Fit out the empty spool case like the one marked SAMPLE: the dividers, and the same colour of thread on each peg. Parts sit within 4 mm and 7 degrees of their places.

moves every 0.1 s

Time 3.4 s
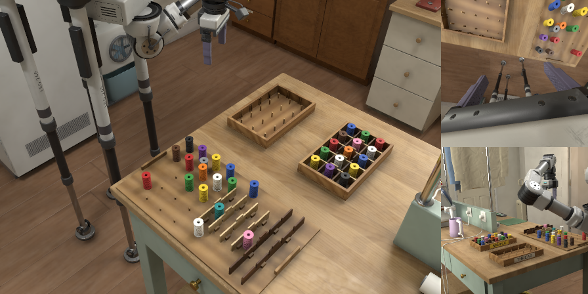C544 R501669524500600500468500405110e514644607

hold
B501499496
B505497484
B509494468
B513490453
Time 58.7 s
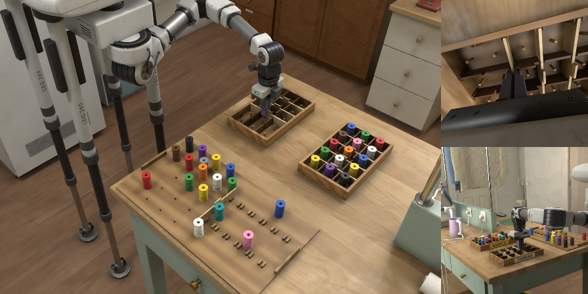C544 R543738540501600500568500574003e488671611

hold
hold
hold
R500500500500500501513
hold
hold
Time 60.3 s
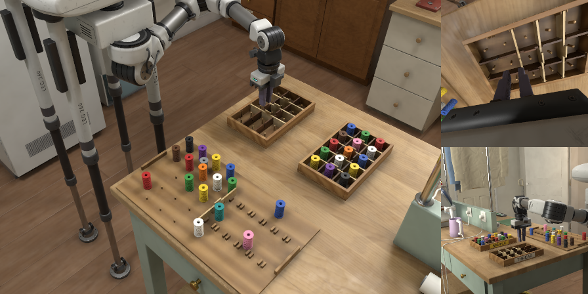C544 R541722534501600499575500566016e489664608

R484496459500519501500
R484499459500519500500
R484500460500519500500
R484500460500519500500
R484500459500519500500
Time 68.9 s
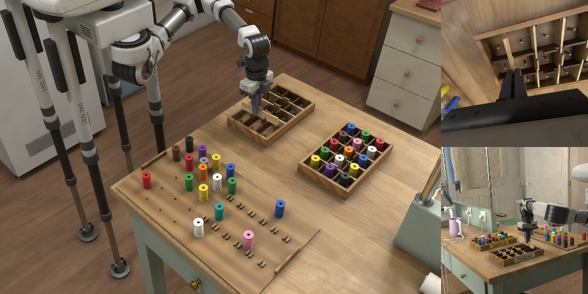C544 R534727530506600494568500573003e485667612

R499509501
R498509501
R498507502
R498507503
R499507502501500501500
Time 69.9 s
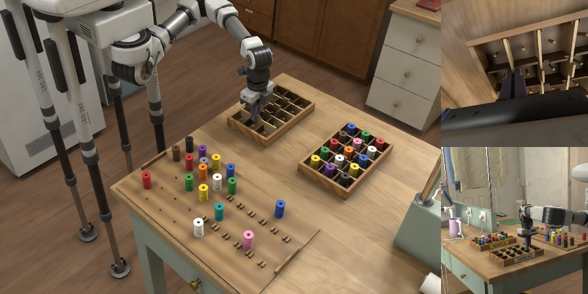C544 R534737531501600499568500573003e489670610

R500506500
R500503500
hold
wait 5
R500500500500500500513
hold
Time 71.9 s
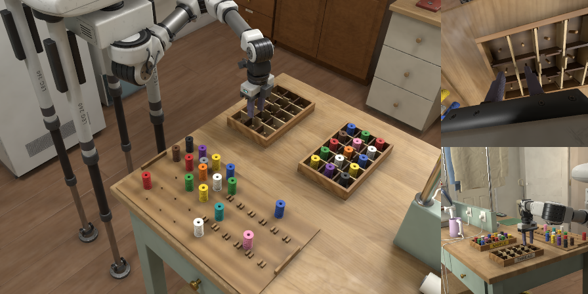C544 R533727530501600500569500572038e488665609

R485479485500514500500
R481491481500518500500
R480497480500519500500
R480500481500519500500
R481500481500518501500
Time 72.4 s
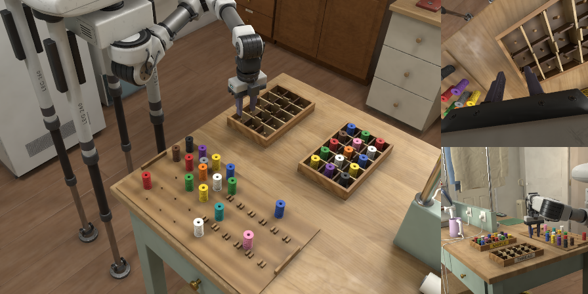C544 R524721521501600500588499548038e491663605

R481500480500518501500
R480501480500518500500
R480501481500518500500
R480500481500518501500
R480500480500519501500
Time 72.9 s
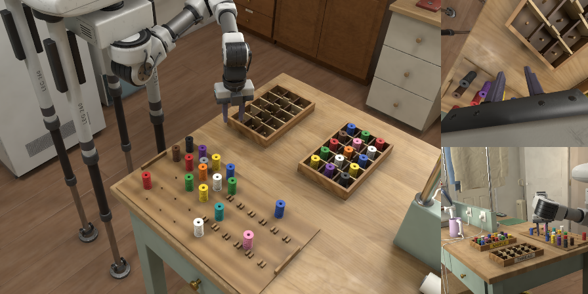C544 R514721511500600500599500516038e498663600

R480500480499519500500
R480500481499518500500
R480500481500518500500
R481500481500518500500
R480500481500518501500
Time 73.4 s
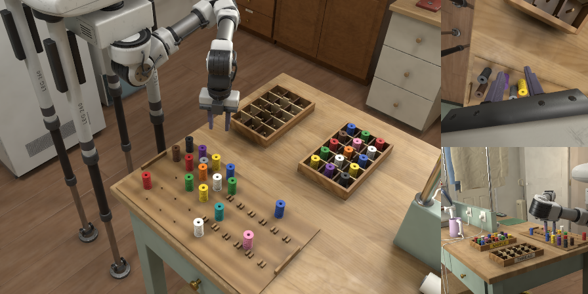C544 R503721501500600500598500482038e506664591

R480500481500518501500
R480500480500518500500
R480500480500518500500
R480500481500518500500
R481500481499518501500
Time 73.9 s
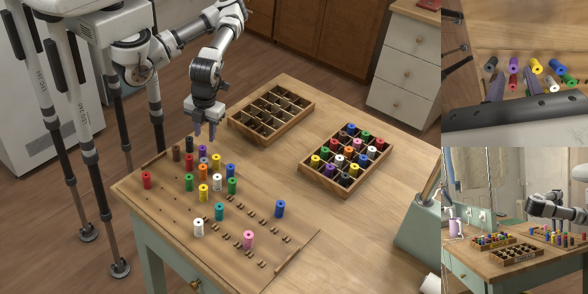C544 R492721491500600500587500450038e514664578

R481500481499518501500
R480501480500518500500
R480504481500518500500
R485510485500514500500
R491516491500509500500
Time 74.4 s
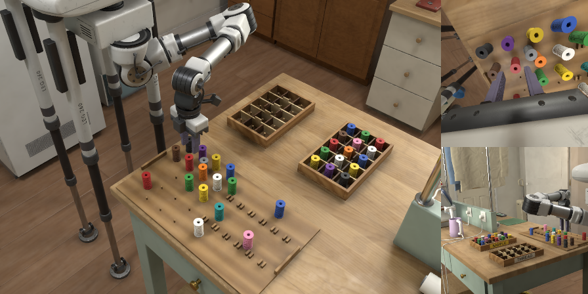C544 R482723481500600500567500426038e520665563

R496513496
hold
R500501500
hold
hold
R501506501500501500500
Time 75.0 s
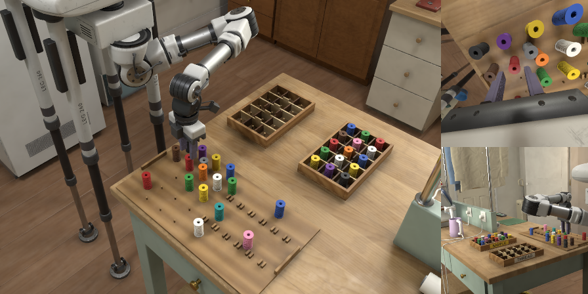C544 R482727480500600500565500424038e521666561

R501513501499501500500
R501517501
R501517501
R500512500
hold
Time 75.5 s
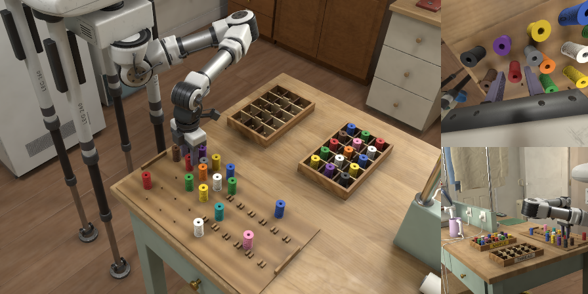C544 R482734480500600499564500423038e522670561

R500500500
R500499500500500500462
hold
R500500500
hold
hold
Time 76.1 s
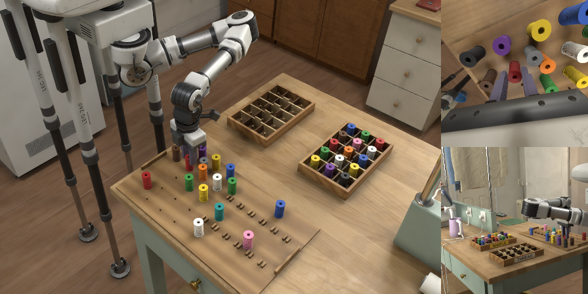C544 R482734480500600499564500423025e522670561

hold
hold
R500492500
R500482500
R500469500
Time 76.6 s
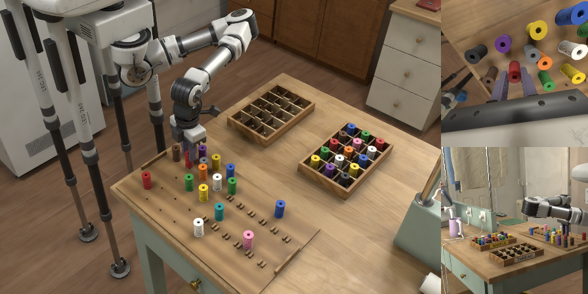C544 R482729480500600499564499423024e522668562

R501459500
R507456504
R514458511
R525471520500499500500
R536486528501498500500
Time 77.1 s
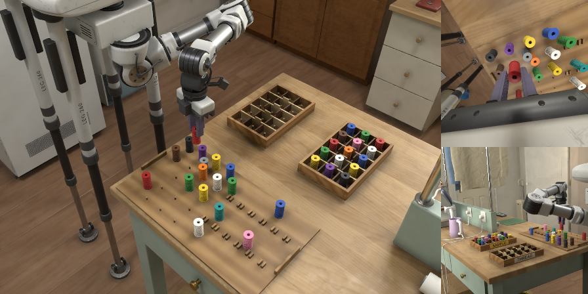C544 R490710486500600499565499424024e517662570

R542497532
R544500533500498500500e482513541
R544501534500498500500e477504540
R543501534e478503534
R543502533501498499500e479500528
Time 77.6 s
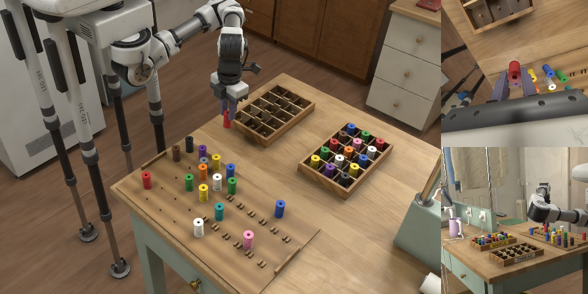C544 R513710504499600499567500426024e507668591

R544502533e478493524
R544501533500498499500e481496520
R543500533500498500500e486504517
R543501533
R543501533501498499500e491501509
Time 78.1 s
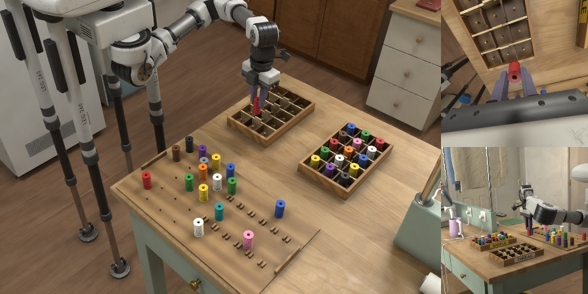C544 R536710521499600499569501428024e499669601

R543501533e489489507
R543500533500498499500e493492504
R543501533e498500502
R543502533500498500500
R543501533501498499500
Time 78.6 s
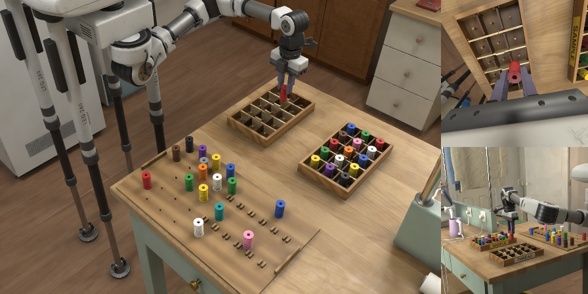C544 R559711539499600499572501430024e497667603

R542501532
R540506530501499499500
R536514527
R525520518500499499500
R512522508
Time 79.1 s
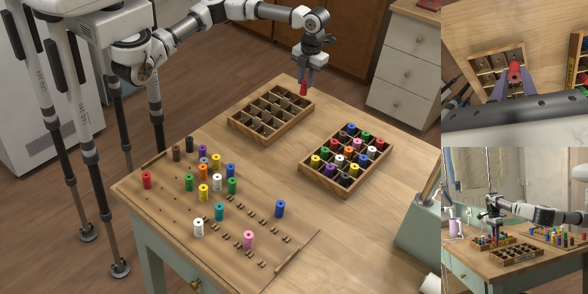C544 R576717552499600500573500432024e501671600

R503515501
hold
hold
hold
hold
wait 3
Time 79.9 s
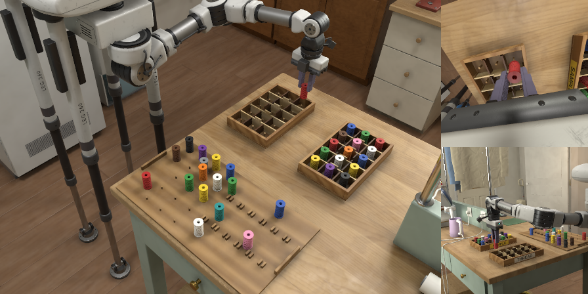C544 R576720552500600500573500432024e501673600

R499509500
R499517500
R499521501
R500519501
R500516501
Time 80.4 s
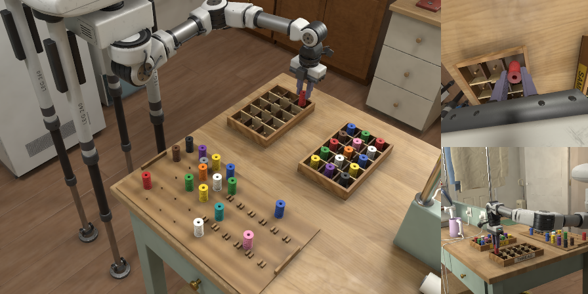C544 R576729553500600500573500432024e501677601

R500514500
R500514500
R500514500
R500509500
hold
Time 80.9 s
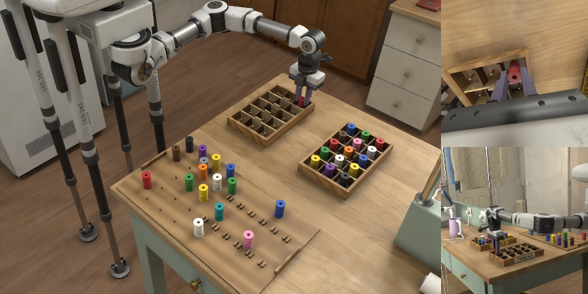C544 R576734553500600500573500432024e501680602

hold
R500500500500500501511
hold
R500500500500500500500
hold
hold
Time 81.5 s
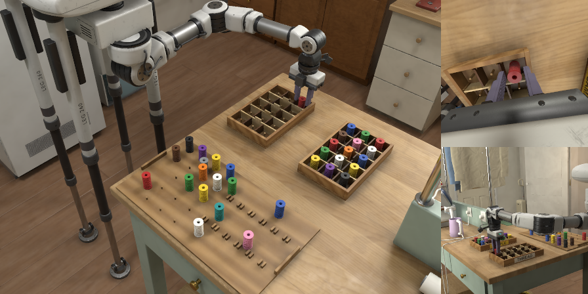C544 R576734553499600500573500432035e501680602

hold
R500495500
R500485500
R497474495500500500503
R491467485500501500500
R483472473500502500500
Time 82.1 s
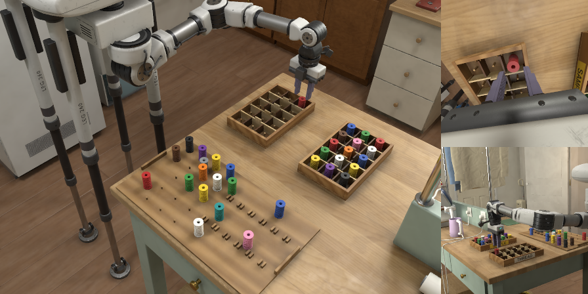C544 R574725550500600500573500431038e501675601

R475486462500503500500
R471497455500503500500
R470501452500504501500
R470501452500504501500
R469500453499504500500
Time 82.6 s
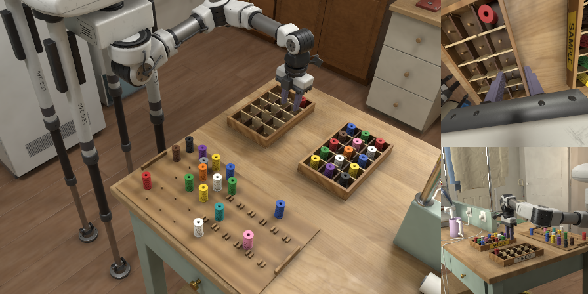C544 R559721527499600500568501427038e504672597

R469500453499503500500
R470500453500503500500
R470500453500504501500
R470500453499504501500
R470500453499504500500
